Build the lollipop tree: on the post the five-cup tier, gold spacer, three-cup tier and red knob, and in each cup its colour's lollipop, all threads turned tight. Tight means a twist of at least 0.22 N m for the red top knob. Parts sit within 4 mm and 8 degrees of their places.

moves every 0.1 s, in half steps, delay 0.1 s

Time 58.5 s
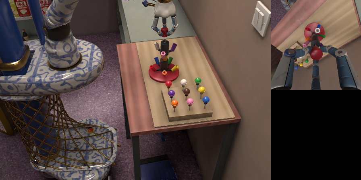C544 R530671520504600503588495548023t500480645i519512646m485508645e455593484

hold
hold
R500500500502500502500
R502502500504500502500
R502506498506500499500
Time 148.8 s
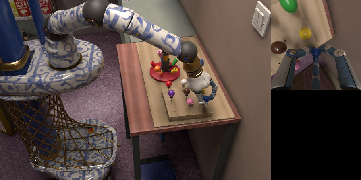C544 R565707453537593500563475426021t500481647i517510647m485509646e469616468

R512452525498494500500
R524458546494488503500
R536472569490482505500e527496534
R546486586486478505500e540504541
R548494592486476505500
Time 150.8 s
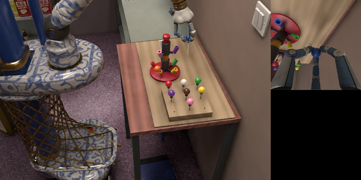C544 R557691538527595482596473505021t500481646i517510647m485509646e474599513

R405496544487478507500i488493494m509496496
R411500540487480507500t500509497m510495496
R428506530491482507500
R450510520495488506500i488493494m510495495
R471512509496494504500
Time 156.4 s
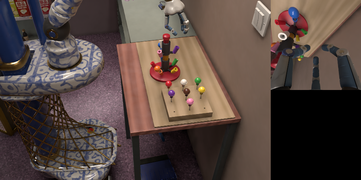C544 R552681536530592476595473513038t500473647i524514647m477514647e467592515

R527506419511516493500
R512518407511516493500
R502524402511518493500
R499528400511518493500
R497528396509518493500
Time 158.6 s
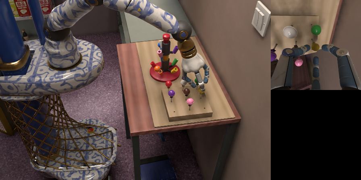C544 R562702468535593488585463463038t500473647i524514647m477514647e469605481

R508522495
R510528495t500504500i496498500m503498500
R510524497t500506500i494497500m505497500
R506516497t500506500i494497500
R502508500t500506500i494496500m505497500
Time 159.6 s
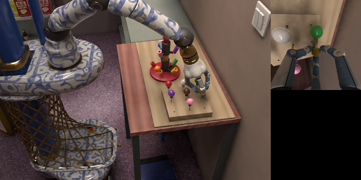C544 R564708467535593488585463463024t500480648i518511648m484510648e472609480

Rt500509496i489493495m508495496
R500492500
R500482500
R502468502t500508497
R506456503502500502500
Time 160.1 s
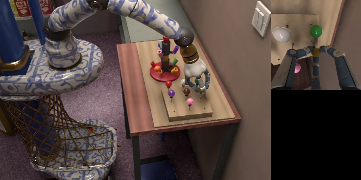C544 R564707467535593488585463463022t500482647i517511648m484509647e471608480

R517454515504500506500
R532458527511500509500
R550470544515500515500
R555482556520500520500
R540490569524500522500t500509496i489492494m509495495
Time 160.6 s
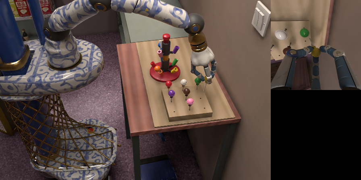C544 R570696473528596495587472460022t500481647i517511648m484509647e475612482

R518490575524500522500t500510496i488491494m510495495
R486488569524498522500t500511495i487491493m511494494
R457490560524498524500e504510496
R433492542524500524500
R424498525522500522500t500510496m510494495
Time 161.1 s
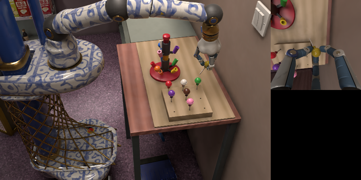C544 R571693492506599516591501458021t500482647i517510647m484509646e486623486

R431504514519500516500
R447510509515500513500
R466512505
R484512501502500504500t500509496i489492494m509495496
R494506501t500508497i491493495m507496497
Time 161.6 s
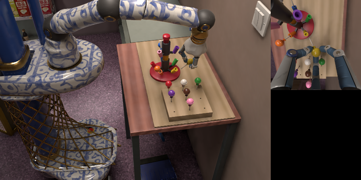C544 R555694496493595529589519459021t500482647i517510647m484509646e479619480

hold
hold
hold
hold
R498500502
R495502508498498500500
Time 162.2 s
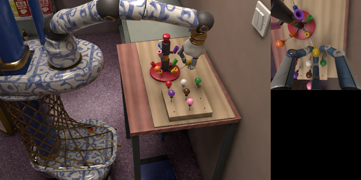C544 R554695496492595530589520459022t500481647i517510647m484509646e479619480

R489502515496498500500
R486504519496498500500
R487510517
R489516513498500502500
R489518513
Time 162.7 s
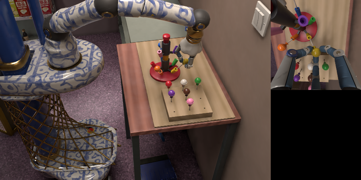C544 R551697500492596527590519460022t500481647i517510647m484509646e478616481

R487520513
R489522511
R489522511
R491516509
R494510504
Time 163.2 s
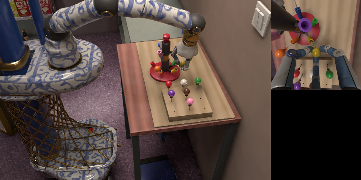C544 R548703503491596527589520460022t500481647i517510647m484509646e477615481

R498504502
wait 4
Rt500504498i495496498m504498498
R500498500t500499500i499500500m501500500
Ri501500500m499500500
Rt500499500i501501500m499501500
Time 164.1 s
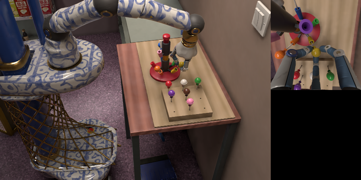C544 R548704504491596527589519460023t500481647i518511648m484510647e477615481

Rt500498500i502501500m498501500
Rt500497500m497501500
Rt500493500i506503499m494503500
R500496498t500494499i504502499
R500490496t500497499
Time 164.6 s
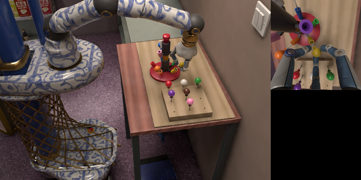C544 R548703504491596527589519460031t500476647i521512648m480511647e477615481

R501478494
R503462490e492494497
R505454486500500496500
R506458477497502492500
R508468471495506486500
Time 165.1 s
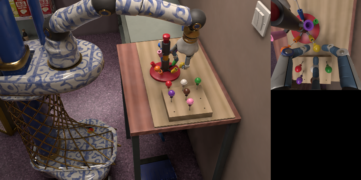C544 R548696501492596527590518460038t500473646i524514647m477513647e475613480

R509486467494510480500
R509500463494512474500
R511508459491514471500
R511510459491514471500
R511512461491514471500
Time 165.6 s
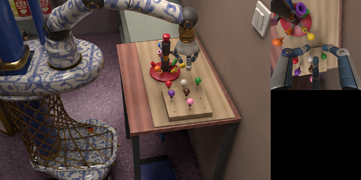C544 R552693492514597521587499451038t500473646i524514647m477513647e467605478

R511514461491514471500
R513516463491514471500
R514520471492512477500
R514522479494508482500
R513522489497504490500
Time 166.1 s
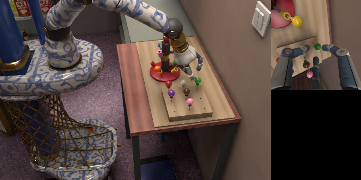C544 R556698482540591511577474442038t500473646i524514647m477513647e460601476

R510518495498502496500
R506512499
hold
hold
hold
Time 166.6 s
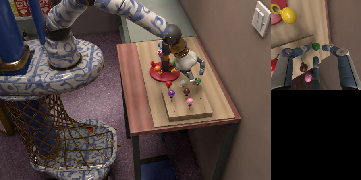C544 R558702481544589509574469441038t500473646i524514647m477513647e462602476

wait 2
R504506502
R508514501500500498500
R514522503
R516528503t500503500i497498500m503498500
R514524503t500505500i495497500m505497500
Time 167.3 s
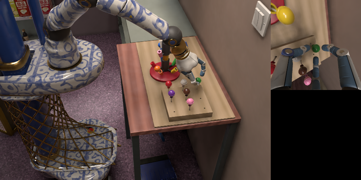C544 R560704481545589509574469441038t500473646i524514647m477513647e464604476

R508516501
R502508500t500505500i495497500m505497500
Rt500505500i495497500m505497500
Rt500505500i495497500m505497500
Rt500499500i499499500m503499500
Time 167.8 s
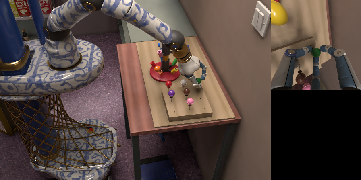C544 R562709481545589509574469441024t500480647i518511647m483510647e467607476

Rt500503498i494496497m505497497
Rt500507497i490494495m509495495
R500498500m508496496
R500492500i491495496
R500482500
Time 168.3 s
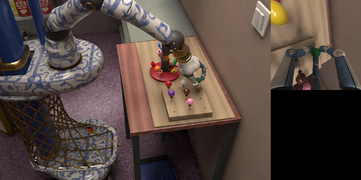C544 R562708481545589509574469441021t500481646i517510647m485509647e467607476

R500466502e488490499
R501454508500500502500
R500450524497498508500
R502456544495494514500
R504464566494492521500
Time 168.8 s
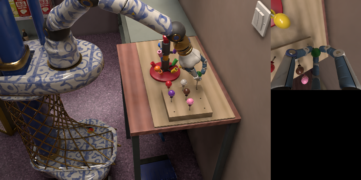C544 R562698485541591508576470442021t500481647i517510647m485509647e465602481

R503476584490490527500
R504482596489490531500
R505486600489490533500t500507497i491494495m508495496
R502486598489490533500t500506498i492494496m507496497
R502488598489488531500t500507497i491494495m508495496e557540561
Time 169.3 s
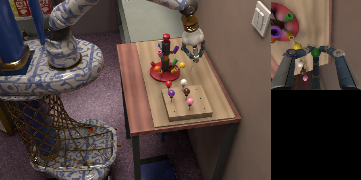C544 R562693505519598502586485451021t500481647i517510647m485509647e474603494

R502492594489488531500t500508496i490493494m509495495e560552563
R502498590488490529500t500507497i491494496m508495496
R498508572492492523500t500508496i490494495m509495495
R496516549495494516500t500509496i489493494m510494495
R496516526497496510500t500506498i492495497m506496497
